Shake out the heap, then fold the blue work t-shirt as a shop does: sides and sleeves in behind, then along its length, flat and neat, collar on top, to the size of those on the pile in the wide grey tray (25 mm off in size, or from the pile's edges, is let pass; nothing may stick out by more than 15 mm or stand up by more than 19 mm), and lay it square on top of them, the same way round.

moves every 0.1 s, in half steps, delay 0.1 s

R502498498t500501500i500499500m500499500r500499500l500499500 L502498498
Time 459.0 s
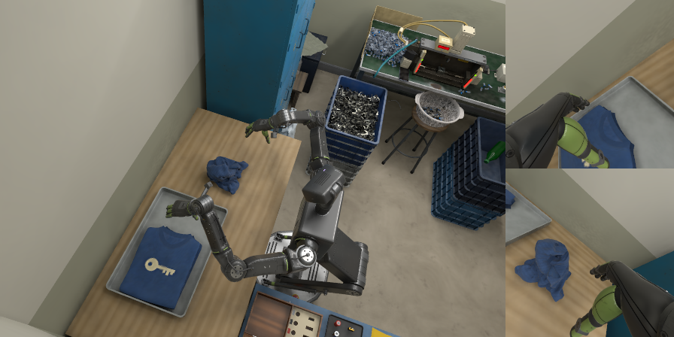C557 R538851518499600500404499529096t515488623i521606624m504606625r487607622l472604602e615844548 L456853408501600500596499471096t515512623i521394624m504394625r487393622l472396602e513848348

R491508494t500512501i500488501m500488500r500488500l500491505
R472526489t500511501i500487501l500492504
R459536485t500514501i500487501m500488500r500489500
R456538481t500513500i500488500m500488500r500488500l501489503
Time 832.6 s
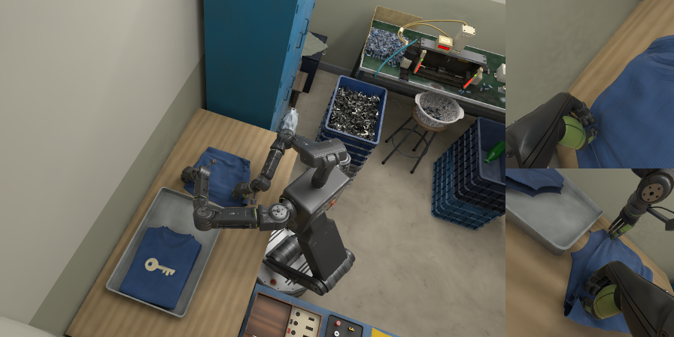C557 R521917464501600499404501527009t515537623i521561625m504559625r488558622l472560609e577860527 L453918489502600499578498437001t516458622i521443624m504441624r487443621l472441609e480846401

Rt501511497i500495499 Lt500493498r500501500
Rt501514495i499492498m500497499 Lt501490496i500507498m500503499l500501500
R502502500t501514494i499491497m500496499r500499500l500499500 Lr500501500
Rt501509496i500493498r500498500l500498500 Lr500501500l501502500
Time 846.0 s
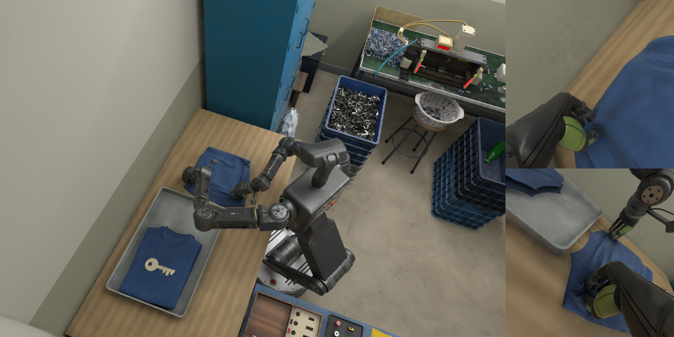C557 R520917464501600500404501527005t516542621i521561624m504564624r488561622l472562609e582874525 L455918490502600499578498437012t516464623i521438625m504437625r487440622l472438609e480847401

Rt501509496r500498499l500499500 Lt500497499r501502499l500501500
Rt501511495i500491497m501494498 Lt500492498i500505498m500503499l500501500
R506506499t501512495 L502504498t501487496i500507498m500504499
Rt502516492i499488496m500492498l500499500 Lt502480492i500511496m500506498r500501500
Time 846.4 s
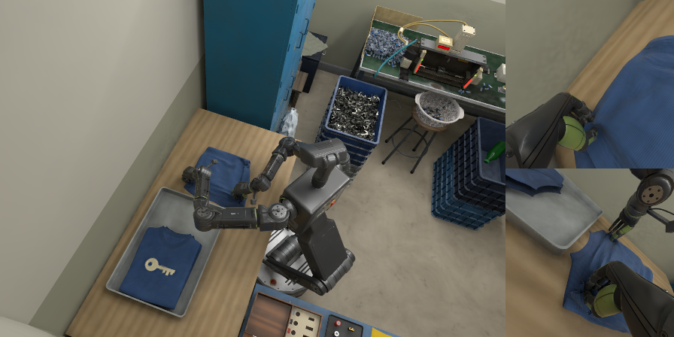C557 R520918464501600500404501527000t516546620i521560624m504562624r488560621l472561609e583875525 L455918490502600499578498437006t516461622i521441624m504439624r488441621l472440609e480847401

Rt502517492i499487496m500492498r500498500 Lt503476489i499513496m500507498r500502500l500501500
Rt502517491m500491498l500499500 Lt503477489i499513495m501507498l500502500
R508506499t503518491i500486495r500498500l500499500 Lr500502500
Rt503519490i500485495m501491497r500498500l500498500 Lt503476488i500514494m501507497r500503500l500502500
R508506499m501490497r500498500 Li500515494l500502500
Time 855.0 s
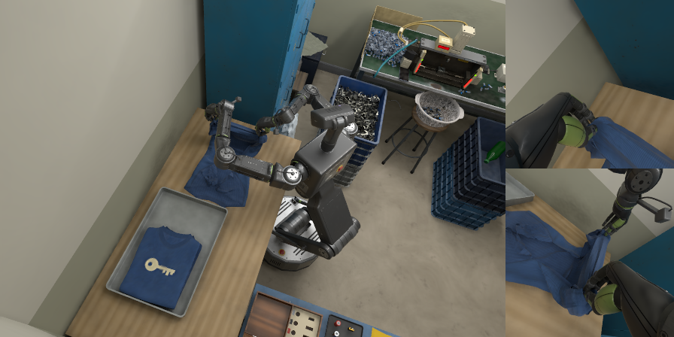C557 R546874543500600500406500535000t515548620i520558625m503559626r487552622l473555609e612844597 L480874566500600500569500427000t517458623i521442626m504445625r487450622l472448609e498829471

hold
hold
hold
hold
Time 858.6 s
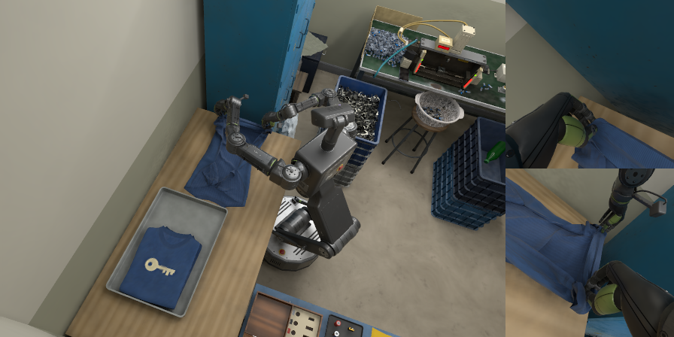C557 R557898574500600500409500542000t515548620i520558625m503559626r487552622l473555609e643859607 L491898597500600500563500422000t517458623i521442626m504445625r487450622l472448609e510842501

hold
hold
hold
hold
hold
R500498498
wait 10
R506510513 L506508511
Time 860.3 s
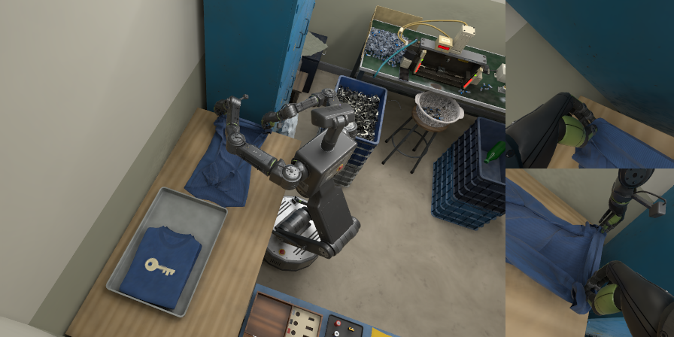C557 R557898574500600500409500542000t515548620i520558625m503559626r487552622l473555609e643859607 L491898597500600500563500422000t517458623i521442626m504445625r487450622l472448609e510842500

R511522526e531502505 L510520525
R514528534 L514526532498498500500
R514526534498500502500 L512526532
R514526532 L514526530500500500500
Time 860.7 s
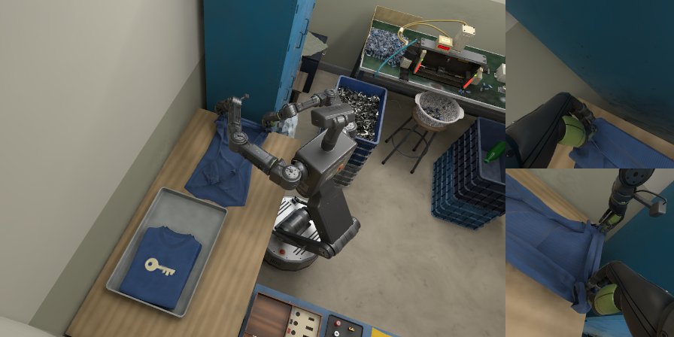C557 R559903579500600500409500542000t515548620i520558625m503559626r487552622l473555609e650860607 L493903602500600499564500423000t517458623i521442626m504445625r487450622l472448609e516845508

R512524530 L510524525t503472486
R507516517t503510495i500490496m501495497r500505500l499505501 L507514515t501482492i499512495m501502498r500494500l499495501
R503506506t501489502i500504499m501505499r500514501l499510501 L503504506t499504500i500497499m500491500r500486501l499486501
Rt500475504i500513500m501512499r500519500l500515501 Lt498519502i500487500m500484501r500483501l500483500
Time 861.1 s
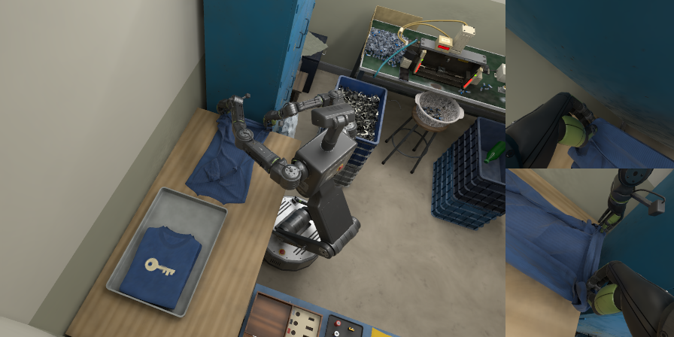C557 R561907585499600499409500542000t515548620i521558625m503560626r487555622l472557609e654861607 L495907607500600499564499423000t517458623i521442626m504443625r487447622l472445610e521848513

R500498498t500472505i500515501m500513500r500513500l501515500 L499500496t498522502i500485500m500486501r500483500
R502500500t499480502i500512501m500510500r500508499l500510499 Lt499518501m500491500l501492499
Rt500492500i500504500m500503500l500506499 L502500498t500507500i500496500l500494500
R500500500t500499500r500502500 L502500498r500498499
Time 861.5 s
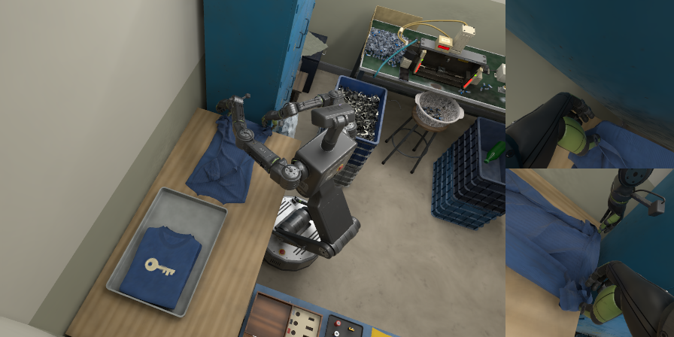C557 R561908585499600499409500542037t515521624i521573625m504573625r487571622l472573609e654861607 L495908607500600499564500423036t515478624i521427625m504428625r487428622l472429609e521848513

Ri500499500 L502500498
R500500498
R502500500 L502500498
hold
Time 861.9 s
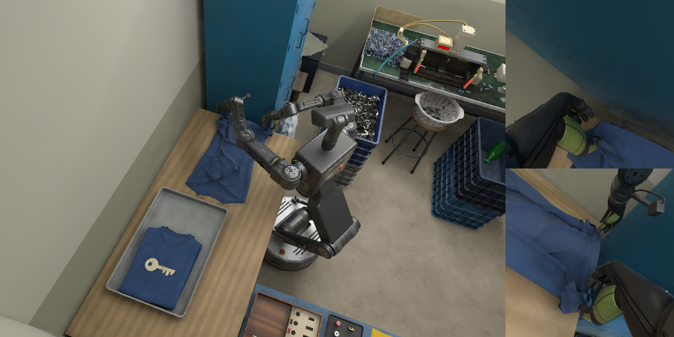C557 R561908586499600499409500542037t515521625i521572625m504573625r487573622l472575609e655861607 L495908608500600499564500423036t515479624i521428626m504427625r487427621l472426609e522849513

R502500500 L502500498
L500498498
R500498498 L500496498
R497484492 L499482492
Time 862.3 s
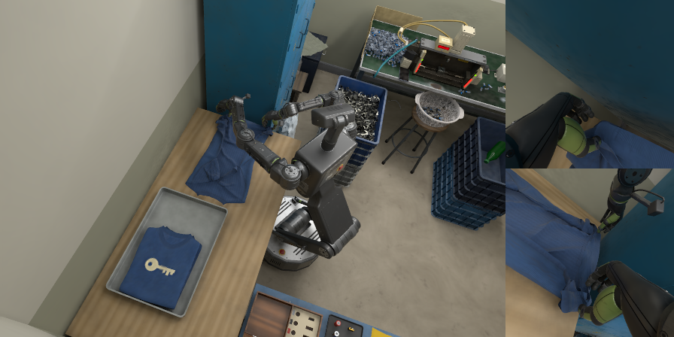C557 R561909586499600499409500542036t515521625i521572625m504573625r487573622l472575609e655861607 L495909608500600499564500423036t515479624i521428626m504427625r487427621l472426609e522849514

R496468487 L498466486
R495458483 L495458483
R494460481 L497462484
R496476489 L498476488
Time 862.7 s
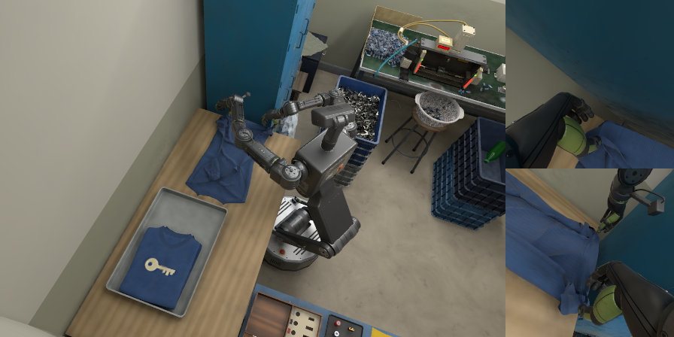C557 R560902584499600499409499542036t515521625i521572625m504573625r487573622l472575609e652859608 L494902606500600500564500423036t515479624i521428626m504427625r487427621l472426609e518845510

R499490496
hold
hold
R495500483509500496500t500506500i500490500m500490501r500495500l500495500 L492498477509510503500t500494500i500506500m500510500r500510500l500505500
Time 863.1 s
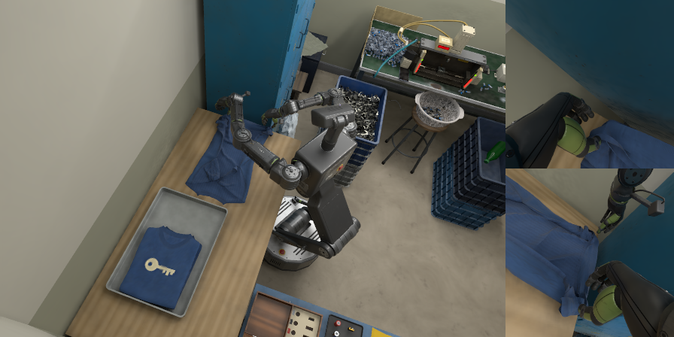C557 R560900583499600499409500542036t515521625i521572625m504573625r487573622l472575609e652858608 L494901605500600499564500423036t515479624i521428626m504427625r487427621l472426609e518845510

R490502467517500491500 L484500456516520507500e440500425
R485502460521500490500i500494500m500495500r500495500l500495500 L480504443520524509500i500506500m500505500r500505500l501505500e435502412
R485502462521500490500t500505500i500497500m500497500r500495500l500495500 L482504444519524507500t500495500i500506500m500503500r500503500l501506500
R489506463521500490500t500501500i500499500m500499500r500495500l501495500 L484506446518524507500t500496500i500504500
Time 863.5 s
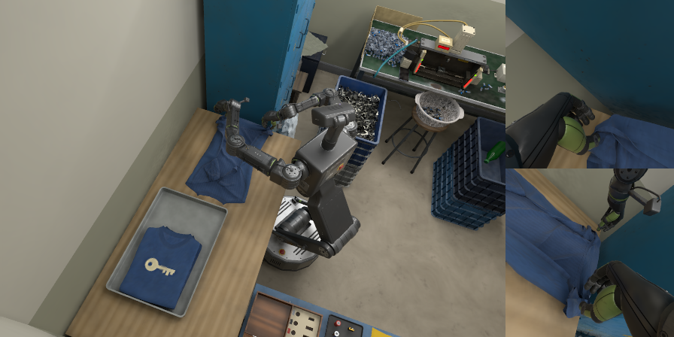C557 R558901577505599511409500542022t515527625i521564625m504564626r487568622l472570609e639859606 L490901597495599511552512415023t515473624i521434626m504436625r487435621l472431610e505845492

R490502465521500490500t500506498i500496499m500496499e430490486 L485500450518524509500t500499500i500501500m501500500
R490504465521500490500t500503500i500499500m500499500 L485502448518524509500t500494499i500504499m500502500
R488502468521502490500t500506499i500497499m500498499l500499500 L485504448518524509500t500499500i500501500m500500501
R488504466521500490500t501509498i500495499m500498499 L483504448519524507500t500495499i500503499m500502500e481504430
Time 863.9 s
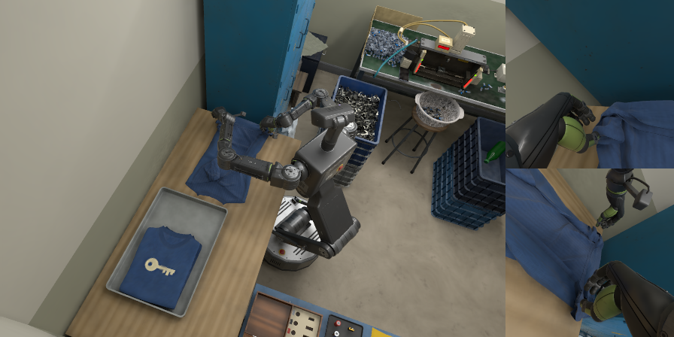C557 R556902571512596527409500542015t515532624i521561625m504562625r487563622l473565609e625857602 L487902586492596526535527410016t515469624i521439625m504437625r487437621l473435609e498849475

R490508467519500491500t500499500i500501500m500501500 L485508452518522507500t500501500i500499500m500500499
R493526475511500494500 L490522465511514504500m500500499
R497544484 L496540480
R500556490 L500550490
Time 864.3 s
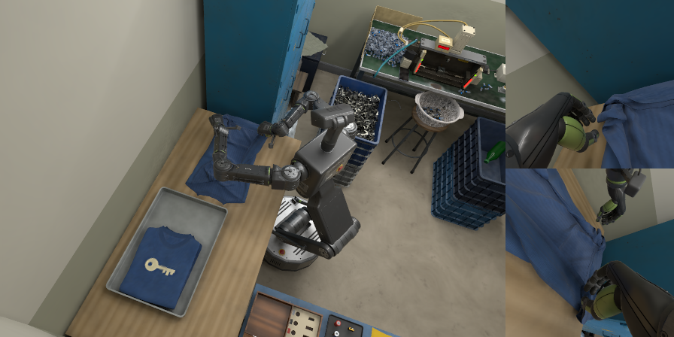C557 R553906565517591537409500542014t515533624i521561625m504562625r487563622l473565609e616860597 L484906578492593537521537410015t515468624i521438625m504438625r487437621l473435609e497851465

R501552494500500500500 L501548496
R505530505 L506528513
R509510519 L514508530
R511500528e523486516 L520498541
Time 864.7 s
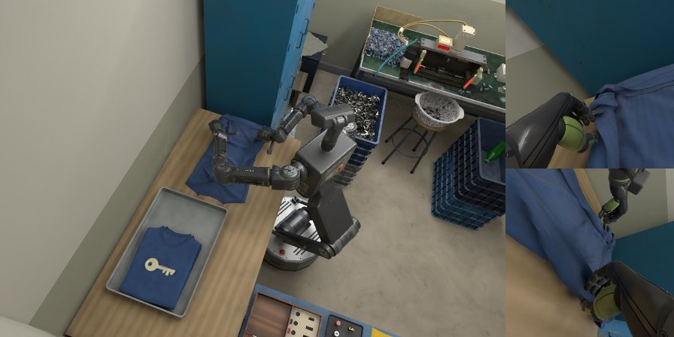C557 R554915565518591537409500542016t515532624i521562625m504563625r487563622l473565609e617864597 L484914579493593537522537410016t515469624i521438625m504438625r487437621l473435609e498856468

R514498530 L520498545
R513498528 L520496543
R513500526 L520498541
R511498526 L518498542
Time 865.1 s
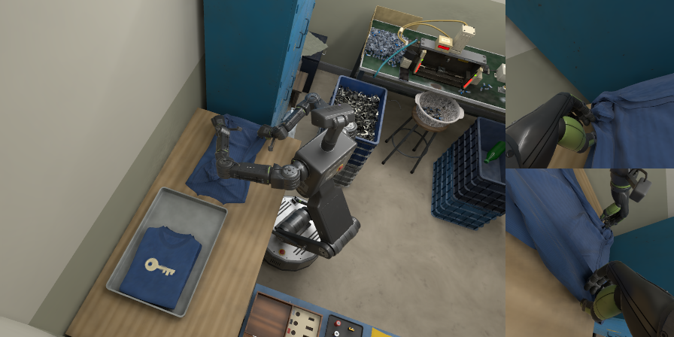C557 R556916571517591537409500542016t515532624i521562625m504563625r487563622l473565609e623862600 L488914589492593536522537410016t515469624i521438625m504438625r487437621l473435609e501858477

R511498528 L518498544
R513498528 L518498544
R513498528 L520498541
R511500528 L519498539
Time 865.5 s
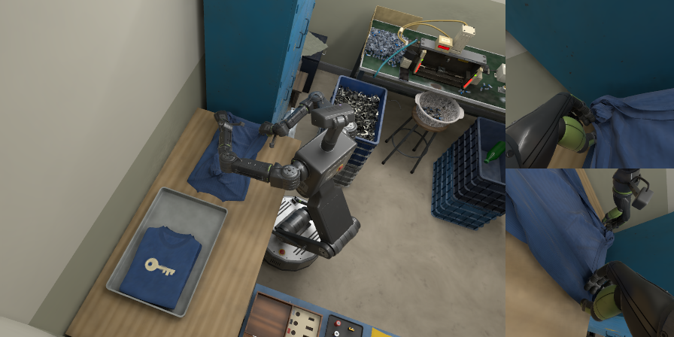C557 R558916577517591537409500542016t515532624i521562625m504563625r487563622l473565609e628861603 L491915598492593536522537410016t515469624i521438625m504438625r487437621l473435609e504858487

R511500526 L517498538
R511498526 L517500536
R511498526 L517500536t500499501
R511500526 L517500536
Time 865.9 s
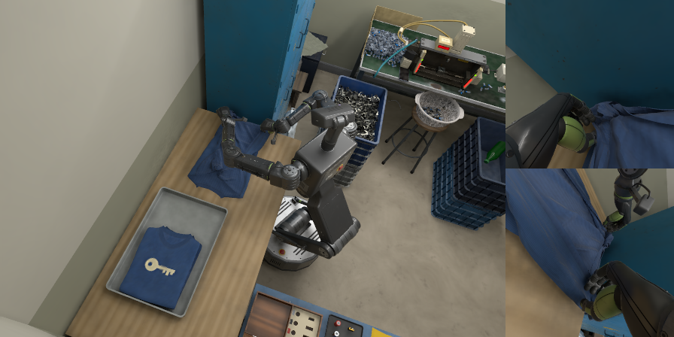C557 R560916584517591537409500542016t515532624i521562625m504563625r487563622l473565609e634860605 L494915607492593536522537410016t515469624i521438625m504438625r487437621l473435609e509859495

R511500526 L517498536e528494542
R511498526 L519498535e530494543
R510498525 L516498532e530498541
R507498515 L511500518e521500525
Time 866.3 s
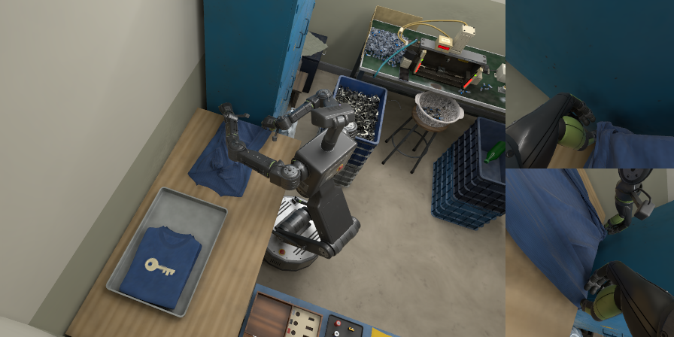C557 R562916590517591537409500542016t515532624i521562625m504563625r487563622l473565609e639859606 L498915615492593536522537410015t515468625i521438625m504438625r487437621l473435609e515858504

hold
Lt501500499
Lt500501499
hold
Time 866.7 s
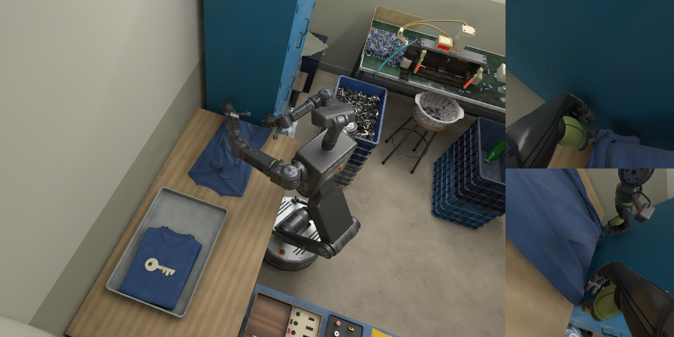C557 R562916591517591537409500542016t515532624i521562625m504563625r487563622l473565609e639859606 L498916617492593536522537410015t515468625i521438625m504438625r487437621l473435609e516858505

R502498498
hold
L503500495
hold
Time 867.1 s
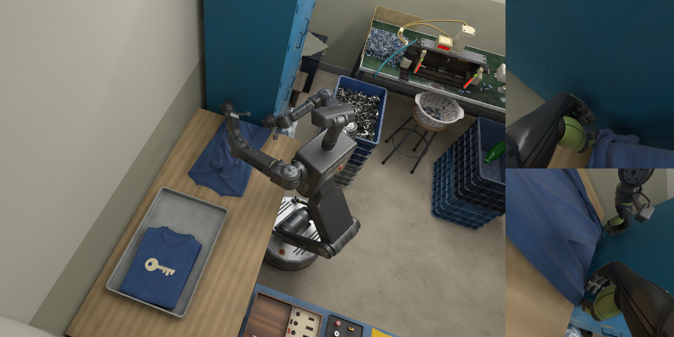C557 R563916591517591537409500542016t515532624i521562625m504563625r487563622l473565609e639859606 L498916617492593536522537410016t515469624i521438625m504438625r487437621l473435609e516858505

hold
hold
hold
hold
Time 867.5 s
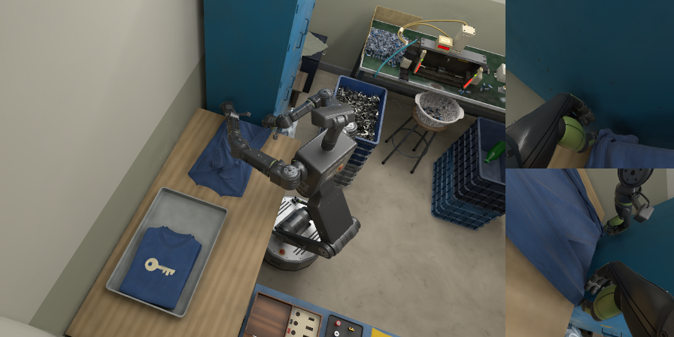C557 R563916591517591537409500542016t515532624i521562625m504563625r487563622l473565609e639859606 L499916617492593536522537410016t515469624i521438625m504438625r487437621l473435609e516858505

hold
Lt500500501
hold
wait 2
R499470494e494482503 L500470488
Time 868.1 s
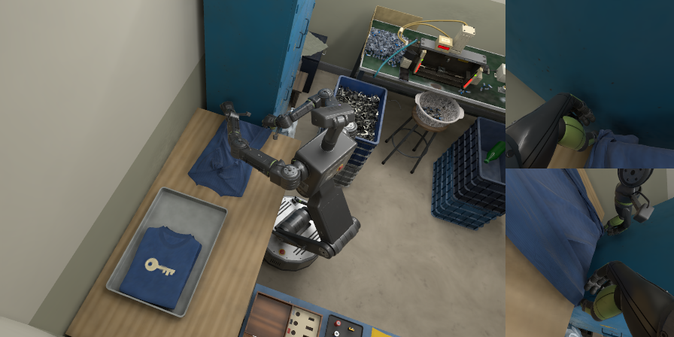C557 R563916591517591537409500542016t515532624i521562625m504563625r487563622l473565609e639859606 L498916617492593536522537410016t515469625i521438625m504438625r487437621l473435609e516858505

R496442489e491468506 L499442482500500502500
R495430485e489466504 L498428478t500500499
R495434483498498500500t500493500i500507500m500507500r500506500l500507500e491468504 L497434472498498500500t500505499i500494500m500495500r500495500l500495500
R491448475491498506500r500507500 L479448451493492497500t500507499i500493500m500493500r500493500l500493500
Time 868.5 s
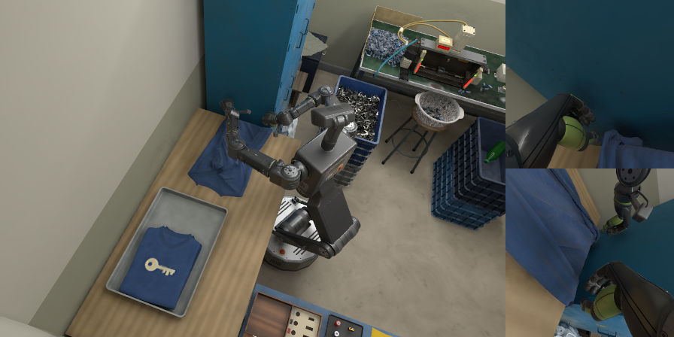C557 R562905589517591537409500542016t515531624i521562625m504563625r487563622l473565609e638852607 L498905613491593536521537410016t515469624i521438625m504437625r487437621l473435610e509851499

R487466464485500507500 L465466429486484492500t500506500i500494500
R485472460481502509500 L457474418482480491500
R484474458479500510500 L456474414480480491500e472460446
R487476460479500510500 L456474414480480491500
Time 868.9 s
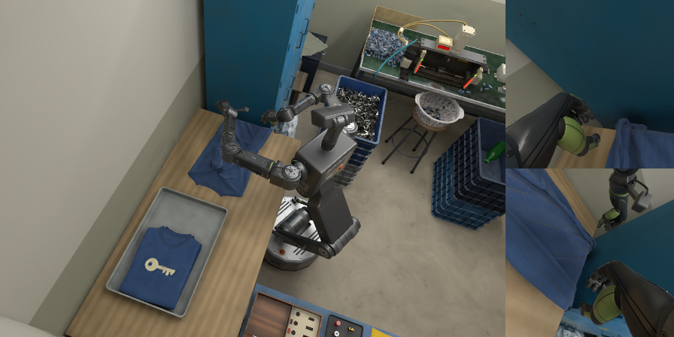C557 R559898581512596526409500542029t515525624i521569625m504569625r487570622l473572609e636851607 L490898598492596525534527410029t515475624i521431625m504431625r487430621l473428609e502844486

R487476462479500510500 L457474416480480491500
R487476460479500510500 L455476417480480491500
R487474460481500509500 L455474419480482491500
R487474460481500509500 L457474416480482491500e490470457
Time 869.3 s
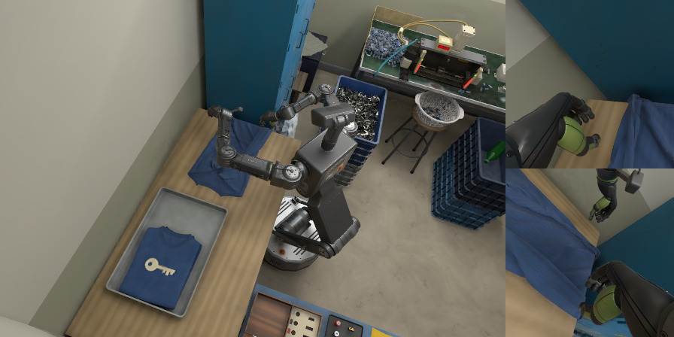C557 R555893572505599511409500542030t515525624i521569625m504569625r487570622l473572609e634851606 L480893579496599511549511413030t515475624i521431625m504431625r487430621l473428609e498838475

R487476464481500509500 L460476424482482493500
R494484477487500506500 L475484452489488496500
hold
L502498500
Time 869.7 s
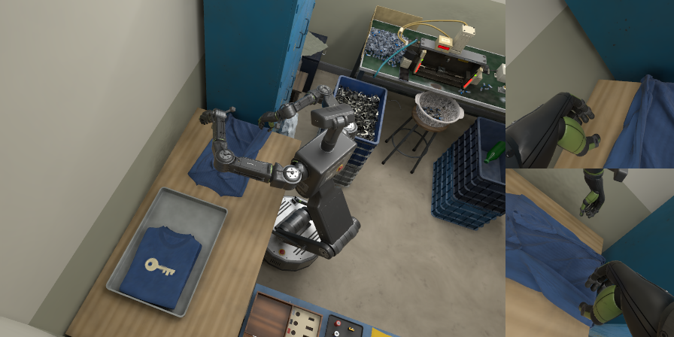C557 R553889565500600500409500542030t515525624i521569625m504569625r487570622l473572609e633852606 L473889566500600500558501418030t515475624i521431625m504431625r487430621l473428609e497834469

hold
hold
hold
R504498499 L502496500
L502496502
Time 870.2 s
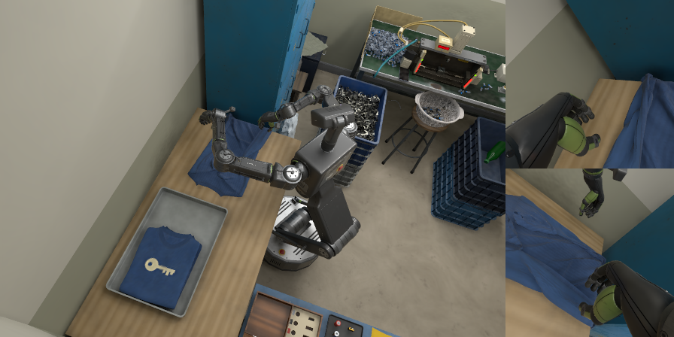C557 R553889566500600500409500542030t515525624i521569625m504569625r487570622l473572609e634852606 L473889566500600500558500418030t515475624i521431625m504431625r487430621l473428609e497834470

hold
hold
hold
B497503505
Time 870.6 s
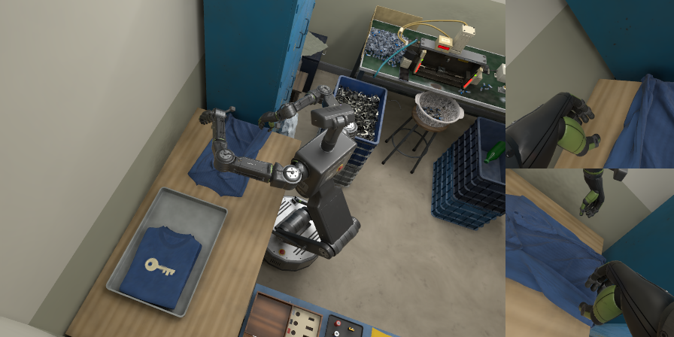C557 R553889566500600500409500542030t515525624i521569625m504569625r487570622l473572609e634852606 L473889566500600500558500418030t515475624i521431625m504431625r487430621l473428609e497834470

B487510518
L501496496 B475519537
R502494487 B464527552
B459531559
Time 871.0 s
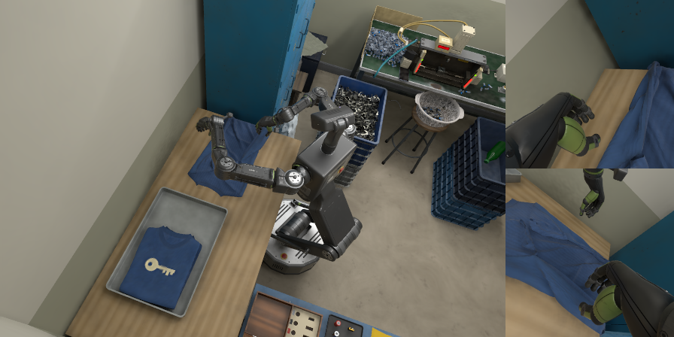C557 R547890548500600499405500533030t515525624i521569625m504569625r487570622l473572609e623852595 L468889541499600500565500424030t515475624i521431625m504431625r487430621l473428609e501834445

B459530557
B466525548
B478516531
B492506513
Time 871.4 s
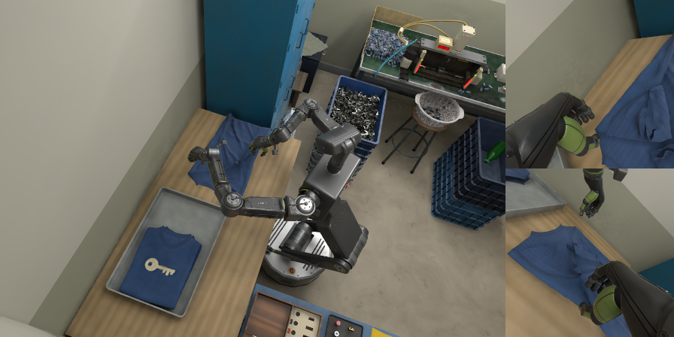C557 R542889516500600501402500519030t515525624i521569625m504569625r487570622l473572609e611853576 L464888497499600501575501434030t515475624i521431625m504431625r487430621l473428609e510834412

hold
L497502509498500498500
hold
hold
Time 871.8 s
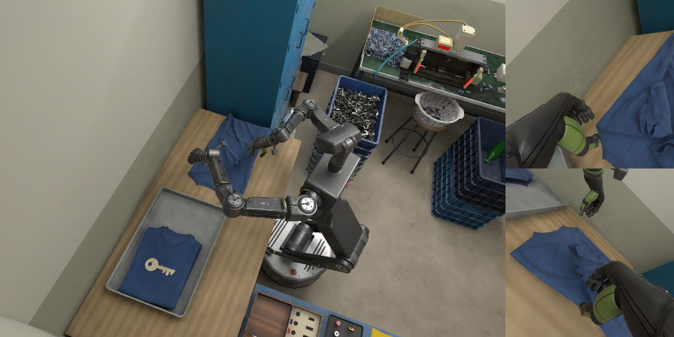C557 R541890519500600499402500519030t515525624i521569625m504569625r487570622l473572609e610853577 L464889500500600499575499434030t515475624i521431625m504431625r487430621l473428609e510834412

hold
hold
hold
hold
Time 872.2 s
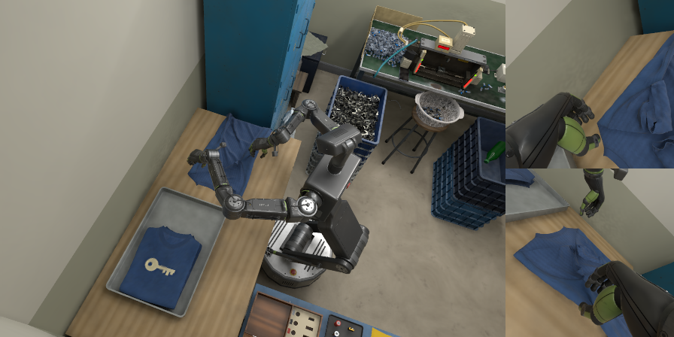C557 R542889517500600500402500519030t515525624i521569625m504569625r487570622l473572609e610852576 L464889498500600500576500435030t515475624i521431625m504431625r487430621l473428609e510834411

hold
R483508471r500498500l500498500 L497512505500498500500t500499500m500499500r500502500l500502500
R465516439t500506499i500498499m500498499 L490528510t501494499i500502500m500501500
R454522427t500500501i500501500m500499500 L486538513500496500500t500498500m500502500
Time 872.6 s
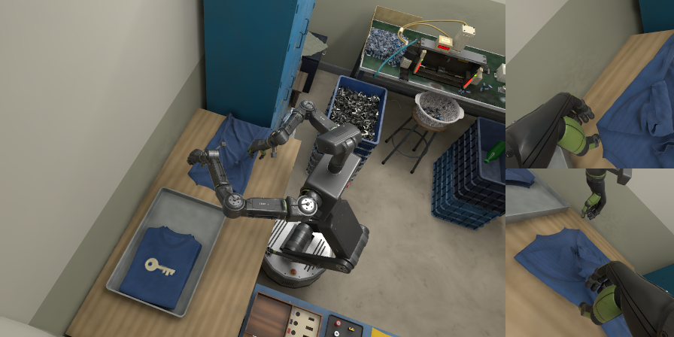C557 R538891512500600500402500519028t515526624i521568625m504569625r487569622l473570609e604854572 L463892500500600500576500435028t515474624i521431625m504430625r487432621l473430610e510836413

R453522429t500506499i500497500m500498500 L486538513500496500500t501494499i500502500m500501500
R457520432t501512497i500493499m500497499e439506444 L486534513500496502500t500502500m500501500
R459520432t500502500i500499500m500499500 L488532514500496502500
R457518432t500495501 L488532512500496500500
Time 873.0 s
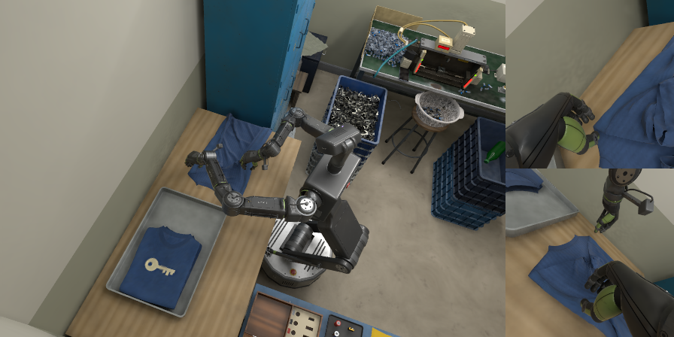C557 R528896496500600500402500519015t516535622i521564624m504566624r487568622l473570609e590856559 L459900503500600500578500438025t515472624i521433625m504432625r487432621l473430610e510840418

R457520432 L488534514500496500500i500499500
R457520430 L486536515500496502500
R460524436 L488534514500496502500
R474538458 L495530507
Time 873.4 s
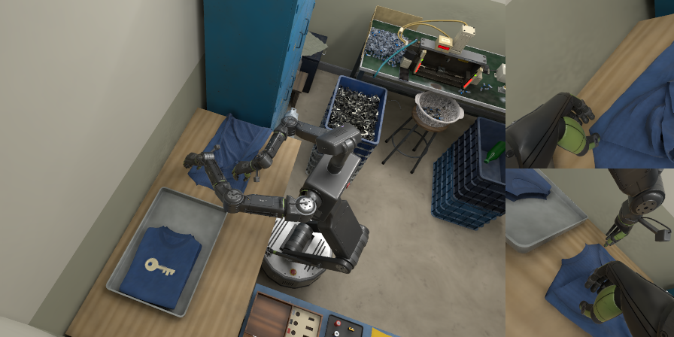C557 R518902481500600500402500519025t515527624i521567625m504567625r487568622l473570609e581859545 L456909506500600500580500440026t515474624i521432625m504432625r487432621l473430610e511845424

R493552481e494522477 L501526504
R501558494 L502524502
R501554496 L504522501e503508506
R502534498500500500500 L504512499
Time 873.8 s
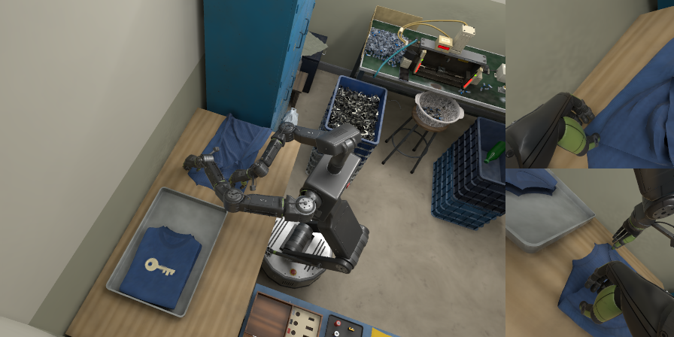C557 R516914478500600500402500519026t515527624i521567625m504567625r487568622l473570609e580865541 L456915506500600500580500440027t515474624i521432625m504432625r487432621l473430610e511848426

R502510498 L502502500
hold
R504498501
hold
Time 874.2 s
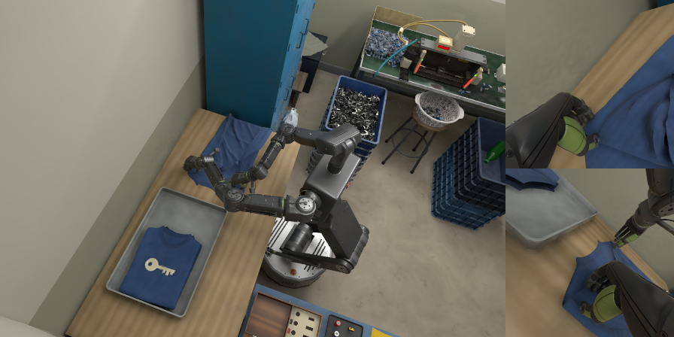C557 R516915478500600500402500519026t515527624i521567625m504567625r487568622l473570609e581866541 L456915506500600500580500440027t515474624i521432625m504432625r487432621l473430610e511848426

hold
R502500500 L504500499
R502502500
R502502500 L502502500
